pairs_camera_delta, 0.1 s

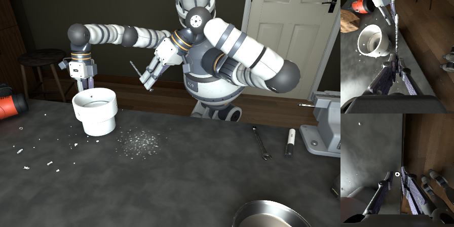R -308 -46 881, -4 92 39, 21 -37 91, 21. L -67 -101 747, -61 62 49, 56 -10 82, 5. Camera 460, 0 -84 -54

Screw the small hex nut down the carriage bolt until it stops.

R: position x=-1 y=+2 z=+1 rotation rx=+0.0 ry=+1.2 rz=+0.8 grip=-3 | L: position x=+0 y=+0 z=+0 grip=-5
